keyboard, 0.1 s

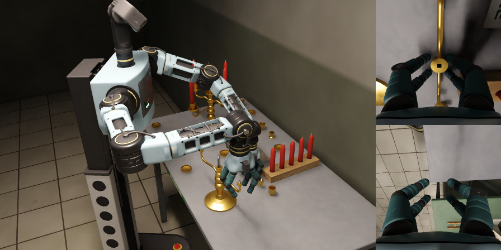R 105 756 922, 0 100 1, 95 0 31, 32, tips 19 -24 131, 19 24 131, -19 25 131, -19 -24 131. L 202 1053 1383, 0 100 0, 93 0 36, 27, tips 19 22 131, 19 -22 131, -19 -22 131, -19 22 131. Base. Camera 1828, -3 50 87, 100 7 0

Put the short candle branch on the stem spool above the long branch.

R> x1 L> x8 thumb 0 -2 0 index 0 2 0 middle 0 2 0 ring 0 -2 0
